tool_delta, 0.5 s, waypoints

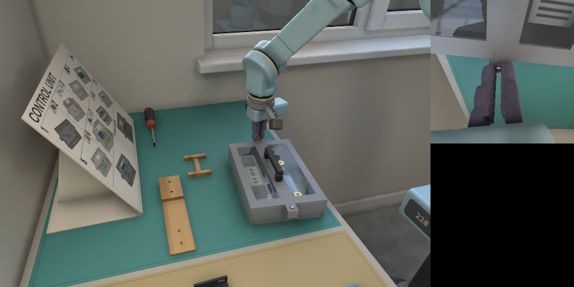R 114 426 663, 0 100 0, -88 0 -47, 7. Base. Camera 495, 0 57 82, 100 -1 0

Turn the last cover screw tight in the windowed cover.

R497498502500501635493 B500500500
